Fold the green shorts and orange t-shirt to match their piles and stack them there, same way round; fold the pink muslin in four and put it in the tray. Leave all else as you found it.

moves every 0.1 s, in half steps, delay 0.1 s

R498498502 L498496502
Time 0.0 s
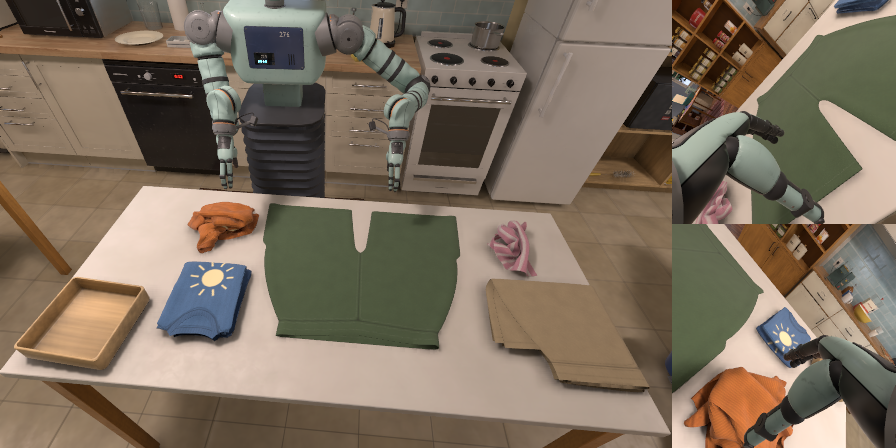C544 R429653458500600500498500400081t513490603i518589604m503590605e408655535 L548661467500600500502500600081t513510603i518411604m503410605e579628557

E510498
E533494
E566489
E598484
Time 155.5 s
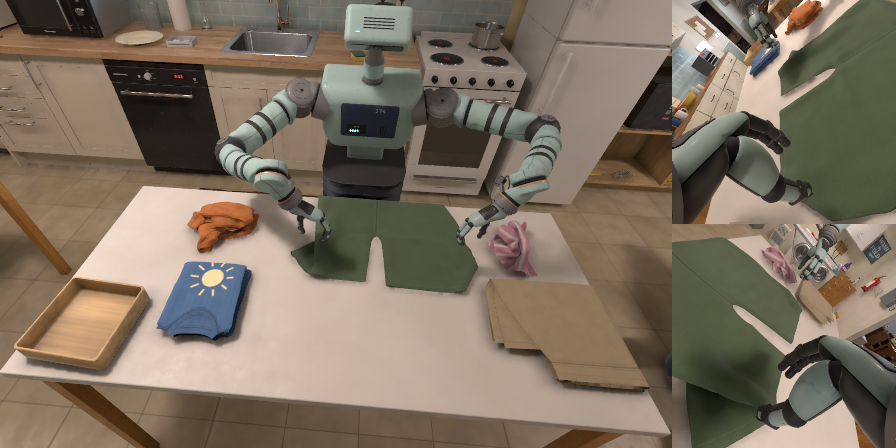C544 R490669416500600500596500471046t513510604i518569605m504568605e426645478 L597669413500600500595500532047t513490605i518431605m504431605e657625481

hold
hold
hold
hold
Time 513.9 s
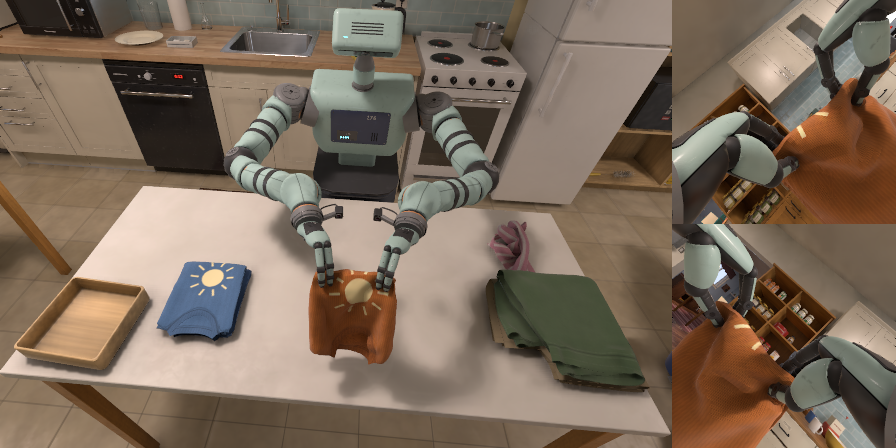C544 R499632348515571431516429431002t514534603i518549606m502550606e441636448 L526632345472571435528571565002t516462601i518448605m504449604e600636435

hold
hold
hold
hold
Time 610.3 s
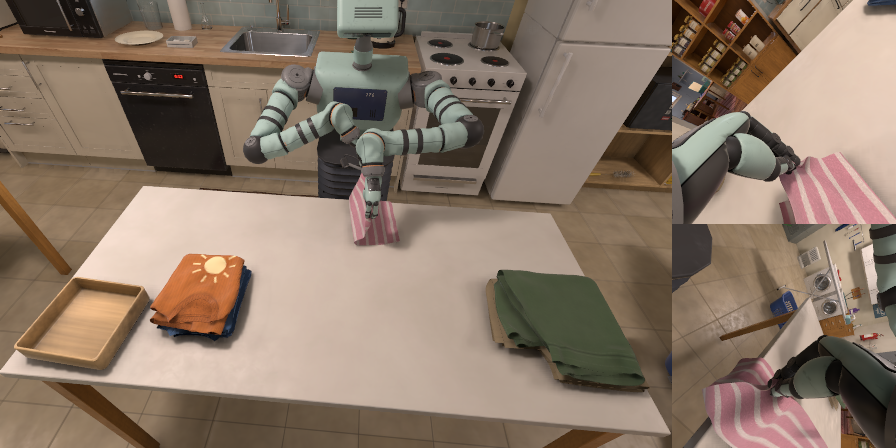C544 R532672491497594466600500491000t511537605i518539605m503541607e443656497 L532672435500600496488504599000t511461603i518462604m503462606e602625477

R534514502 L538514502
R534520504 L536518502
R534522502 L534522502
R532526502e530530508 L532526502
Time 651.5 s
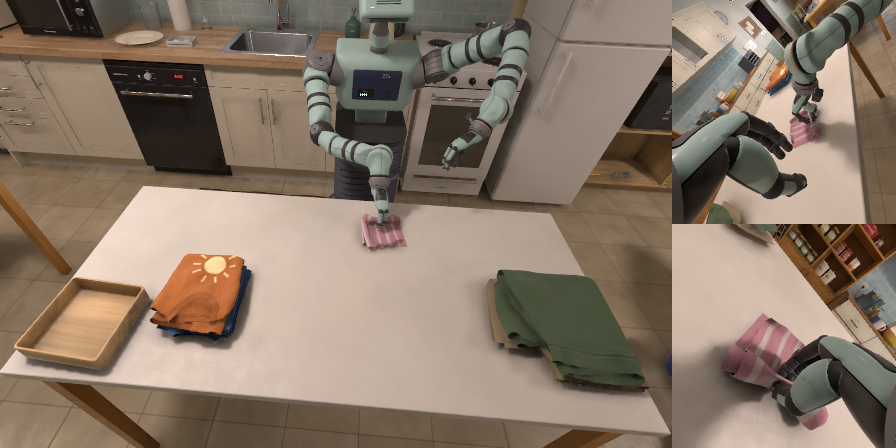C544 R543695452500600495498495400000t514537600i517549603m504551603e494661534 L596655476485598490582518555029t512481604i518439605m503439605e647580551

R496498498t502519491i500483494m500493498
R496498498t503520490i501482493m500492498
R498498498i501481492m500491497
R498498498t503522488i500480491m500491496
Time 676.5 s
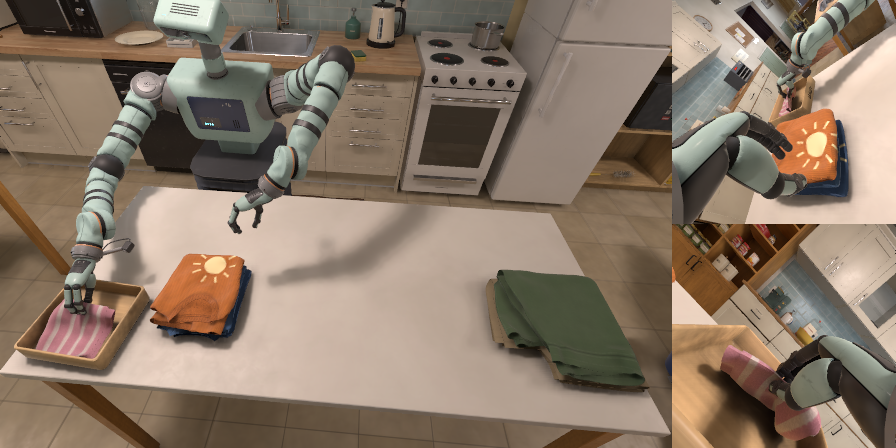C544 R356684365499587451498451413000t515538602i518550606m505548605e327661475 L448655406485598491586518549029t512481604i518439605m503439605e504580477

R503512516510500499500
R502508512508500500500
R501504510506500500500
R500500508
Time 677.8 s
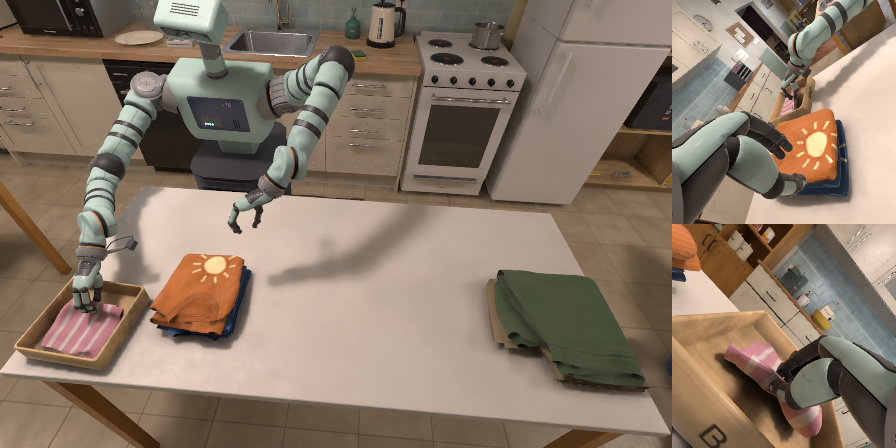C544 R357689368498595468495468405000t515538602i518550606m505548605e330659473 L448655406485598491586518549029t512481604i518439605m503439605e504580477

R503498503510504499500t501518491i499481492m499492496
R501496502506502500500t499503499i499492497m499498499
R499496502504500501500t498492502i501499499m499502500
R498494501504500501500t499490502i503501500m500504501
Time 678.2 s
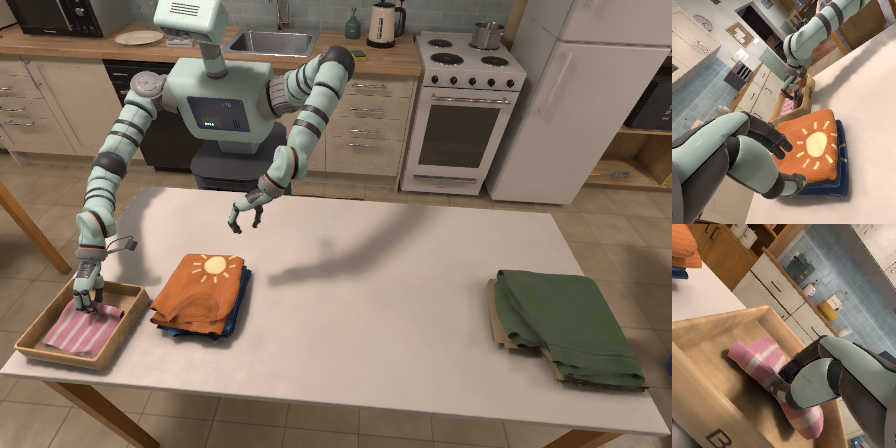C544 R358689369498597474493474404000t514536602i515549605m503547605e332657472 L448655406485598491586518549029t512481604i518439605m503439605e504580477

R498494501504500499500t498488502i503504500m500506501
R499496502504500499500t499493501i501504500m500504500
R499496502506500500500t500494500i501505500m500505500
R501494504506500500500t500498500i500503500m500502500
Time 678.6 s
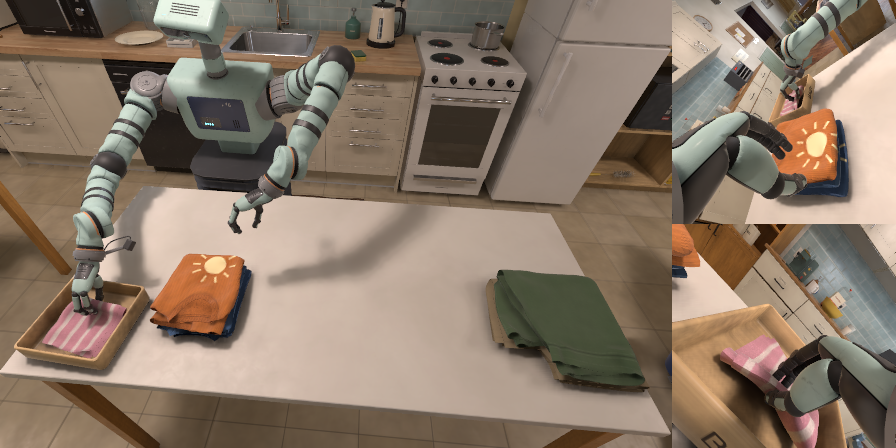C544 R357689368498597478493478403014t512525605i518552605m503553605e334656471 L448655406485598491586518549029t512481604i518439605m503439605e504580477

R500492506506500500500t500496500i500505500m500505500
R500494506506500498500t500498500i500503500m500503500
R499494504504500499500t500495500i500506500m500505500
R499494504504500501500t500497500i500502500m500502500
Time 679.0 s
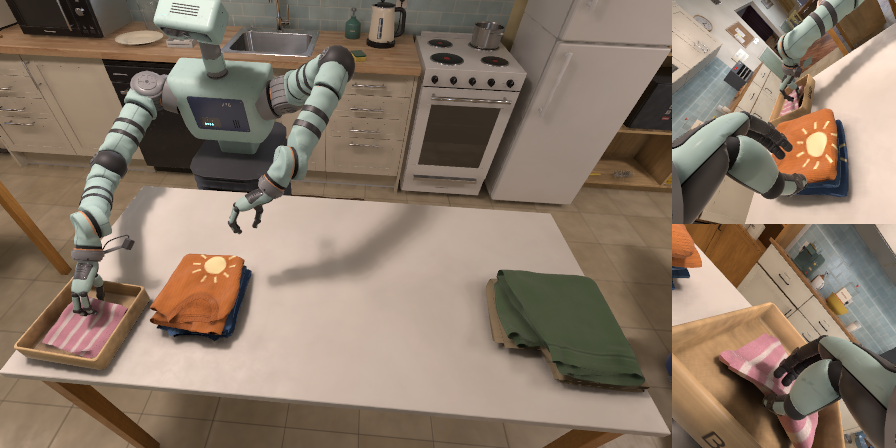C544 R358689369499598482493482402022t512522604i518557605m503557605e335654470 L448655406485598491586518549029t512481604i518439605m503439605e504580477

R500494506504500501500t500496500i500504500m500504500
R500492506504500499500m500502500
R500490506t500497500i500503500m500503500
R500490506502500499500t500497500
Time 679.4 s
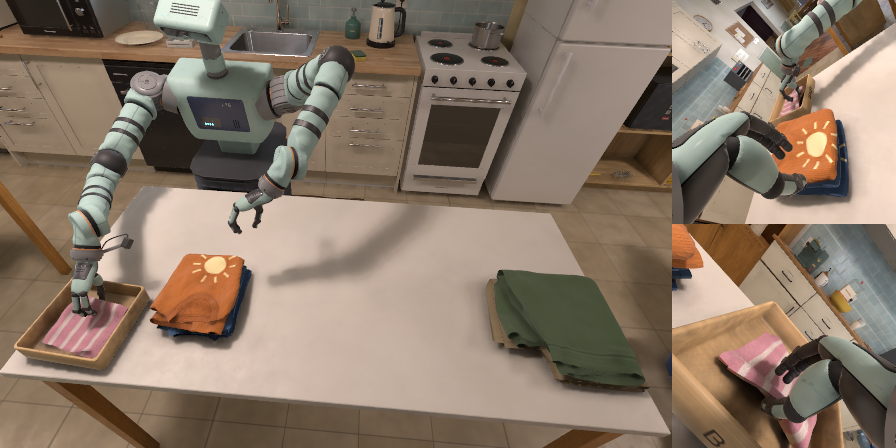C544 R358688369499599485493485401030t512518604i518561605m503561605e335653469 L448655406485598491586518549029t512481604i518439605m503439605e504580477

R499480504m500502500
R499470504i500501500
R500466506
R500462506t501498500i499502500m500502500
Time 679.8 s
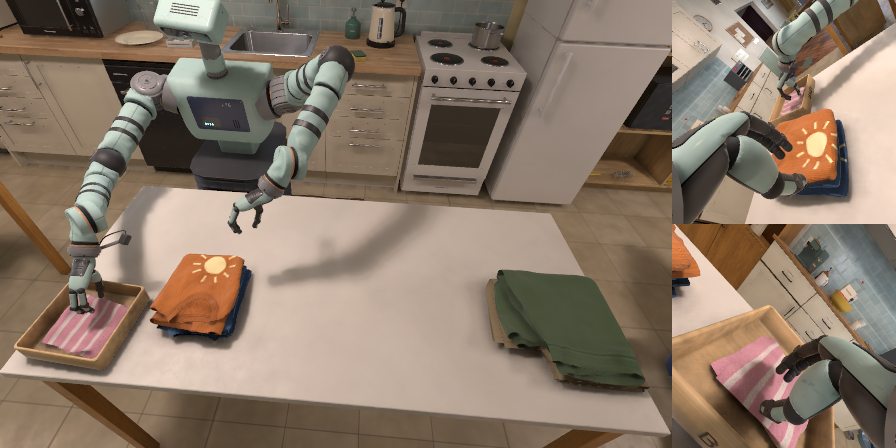C544 R358684370499599486493486401034t512516604i518563605m503563605e335652469 L448655406485598491586518549029t512481604i518439605m503439605e504580477

R500454508498500501500
R501448510496500501500t500497500i500502500m500502500
R502446512496500499500t500498500
R500448513496500499500e487484498
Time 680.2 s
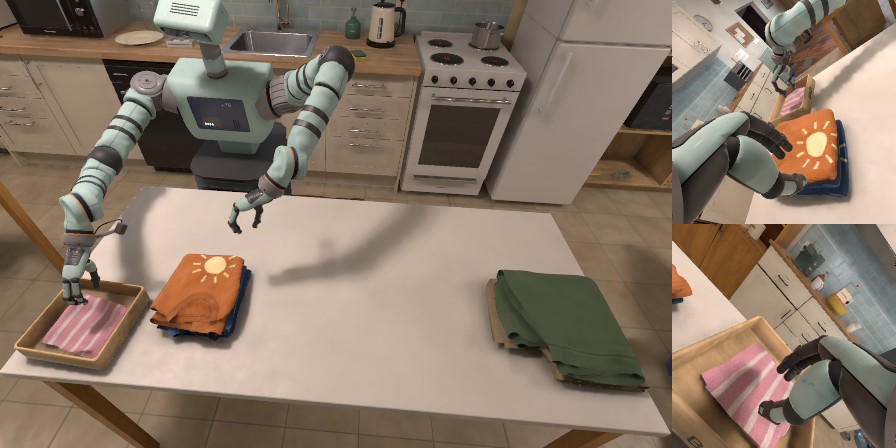C544 R358674371499599484493484402038t513514604i518565605m503565605e333650469 L448655406485598491586518549029t512481604i518439605m503439605e504580477

R499468511
R500488506
hold
hold
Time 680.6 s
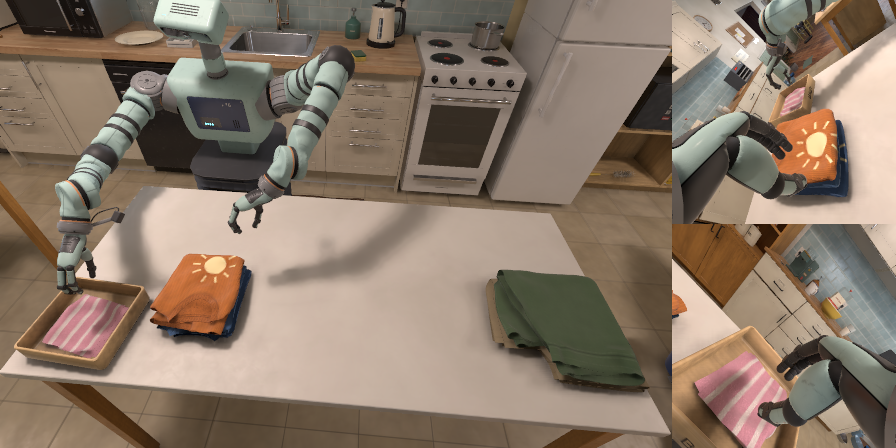C544 R358669372499598483493483402040t513513604i518565605m503565605e331648469 L448655406485598491586518549029t512481604i518439605m503439605e504580477

R498486509t500495500i500506500m500506500 L505494509500498500500t501506500i500495500m500495500
R497472518498500501500t500489500i500511500m500511500 L511492516500494500500t501511500i500489500m500489500
R496460528t500484500i500516500m500516500 L518490520500492500500t500516500i500484500m500484500
R496452535498500501500t500482500i500515501m500517500 L524488524500490500500t500518500i500482500m500482500
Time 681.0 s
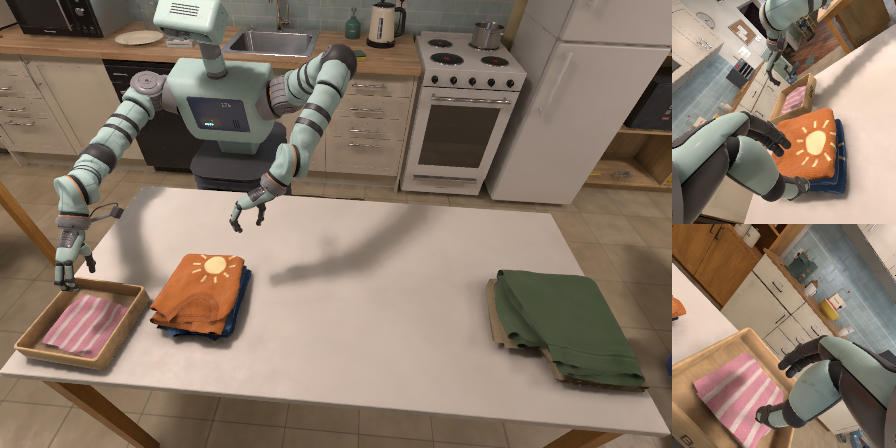C544 R358664375499598482493482402059t512504605i518575605m503575606e329649469 L451654408485598491584518552048t513491605i518429605m503430605e507580480

R494450542496500501500t500486499i500511500m500514500 L529488529499488498500t500518499i500483499m500482500
R491456547496500499500t500491499i500507499 L533490532499488498500t500514499i500488499m500486500
R488468552498496499500i500504499 L530490531500490500500i500493499
R489478553498494501500 L529490529501490502500
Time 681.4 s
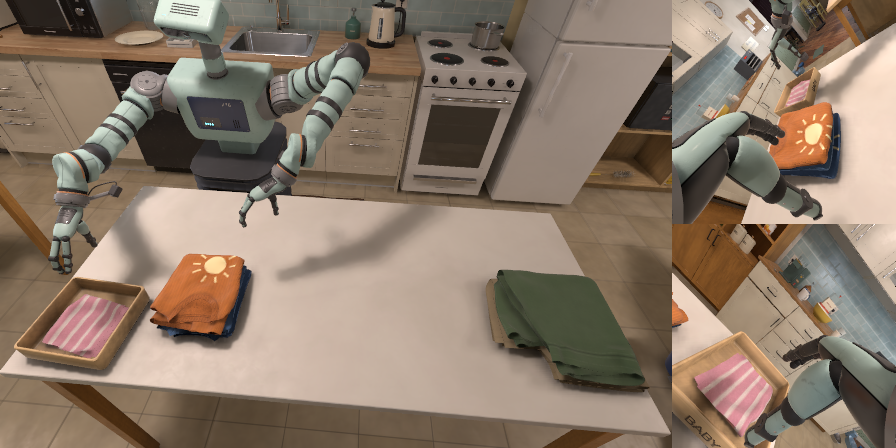C544 R356655384499598479494478403081t512490603i518587605m503589606e322651473 L458653414486598489579518559081t513509604i518411604m503411606e517582488

R487486554500494500500 L529492529499492502500
R486488556500492500500 L530492531498492501500
R485488561500490500500 L530492531498492501500
R483488563500490500500 L530492531499492502500
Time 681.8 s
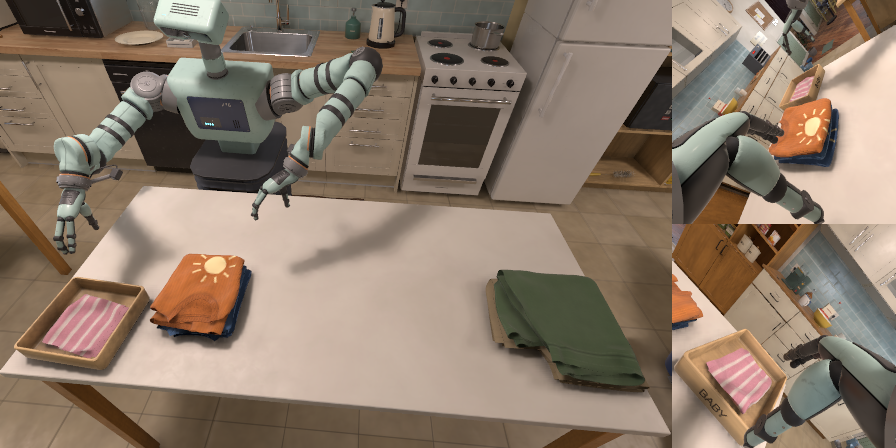C544 R354653396500597477500477403081t513489603i518589604m503589606e314655478 L465652420485598486574520564081t512510603i518411604m503410605e527589498

R483490563500492500500 L529492529499492502500
R482490564499492498500 L529492529498494501500
R480492566499492498500 L528494529498494501500
R479492569500492500500 L527494527499492502500
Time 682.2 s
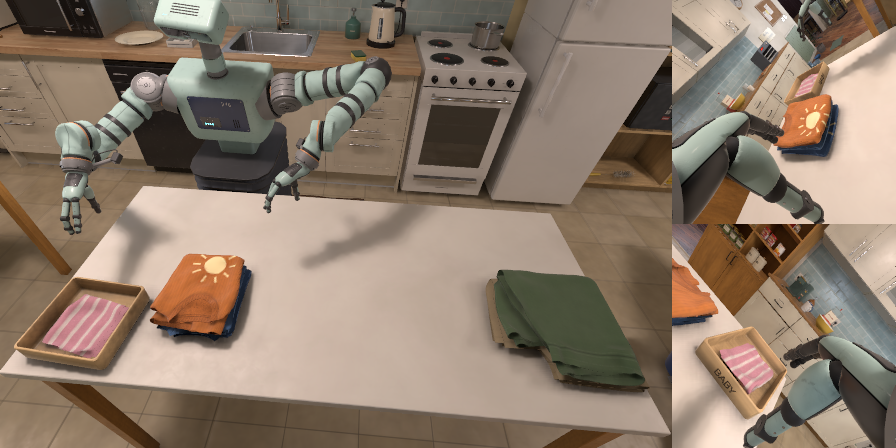C544 R350651410502597475506475403081t513489603i518589604m503589606e305658486 L471651426484597484570523567081t512510603i518411604m503410605e535599508

R478494573500490500500 L527494527499492502500
R478494573500490500500 L527494527498492501500e515542537
R477496570500492500500 L524496526498492501500e511526536
R480498565500494500500 L521498521499494502500e507514529
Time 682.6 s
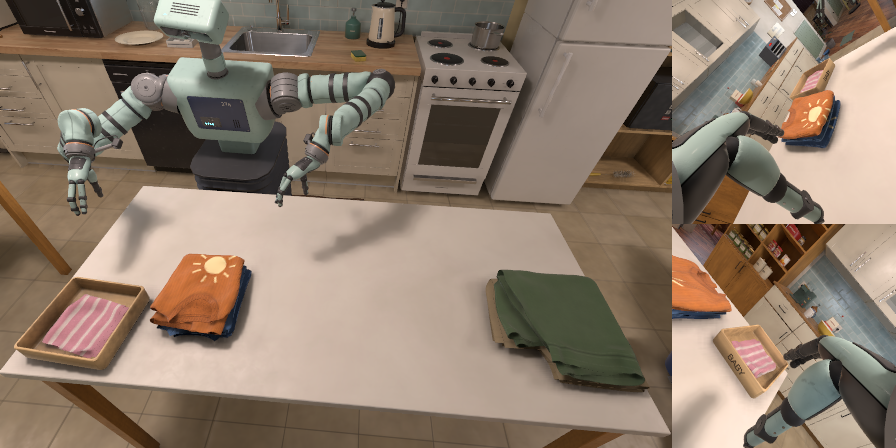C544 R345650426503597474512474404081t513489603i518589604m503589606e295659497 L477650431483597481565525571081t513510603i518411604m503410605e539610517

R484498551502494499500 L515498516
R488496537502496499500 L512496511500498500500
R494498521 L506496507
hold
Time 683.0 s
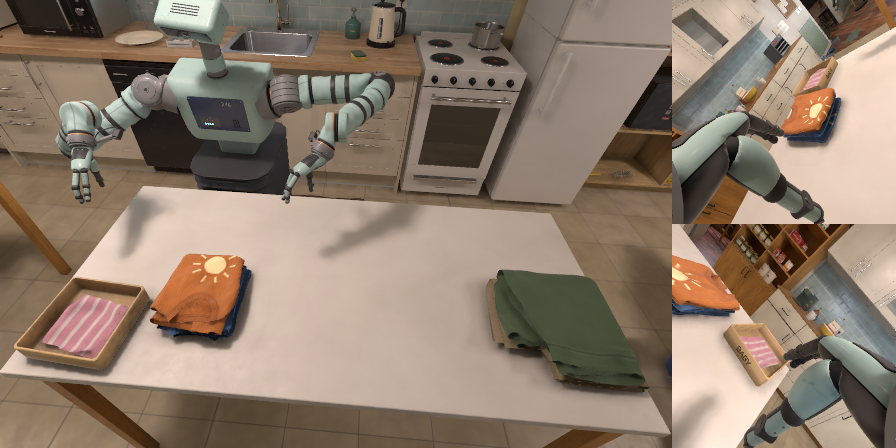C544 R343650434504597474515474405081t513489603i518589604m503589606e290659503 L480650433483597481564526573081t513510603i518411604m503410605e540612521

hold
hold
hold
hold
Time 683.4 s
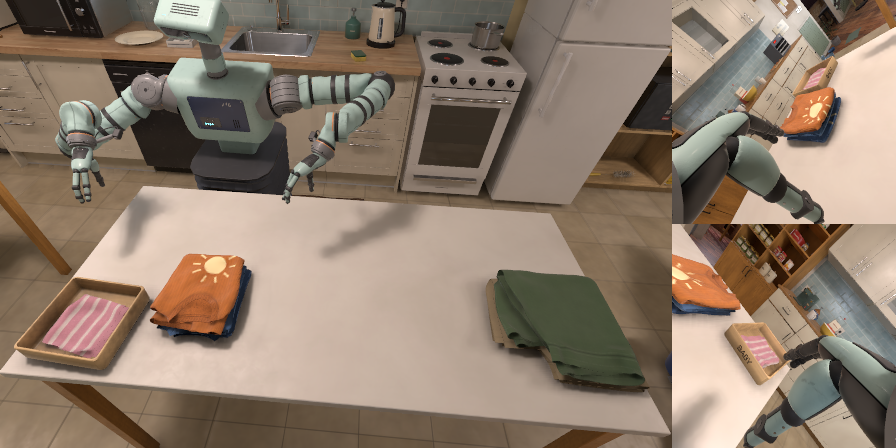C544 R343650434504597475515474404081t513489603i518589604m503589606e290658503 L480650433483597481564526573081t513510603i518411604m503410605e540612521

hold
hold
hold
hold
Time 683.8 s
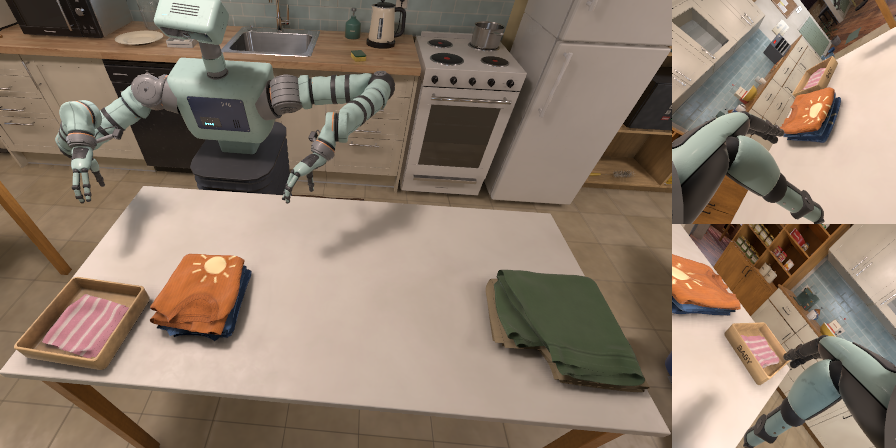C544 R343650434504597475515474404081t513489603i518589604m503589606e290658503 L480650433483597481564526573081t513510603i518411604m503410605e540612521

hold
hold
hold
hold
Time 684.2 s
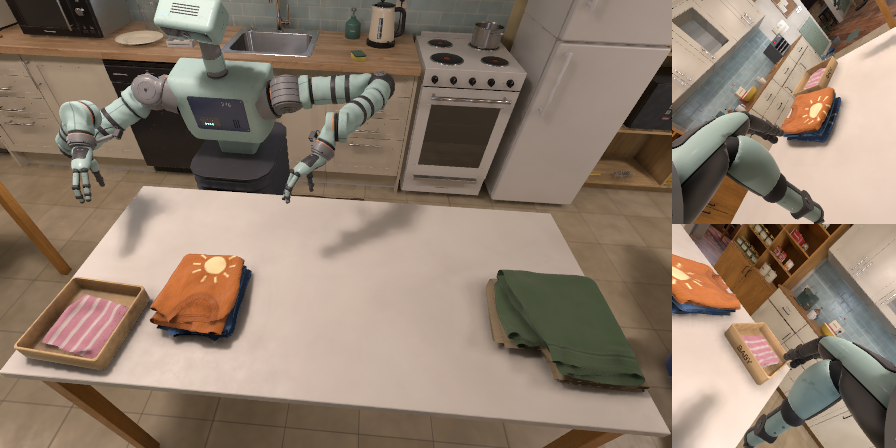C544 R343650434504597475515474404081t513489603i518589604m503589606e290658503 L480650433483597481564526573081t513510603i518411604m503410605e540612521

done
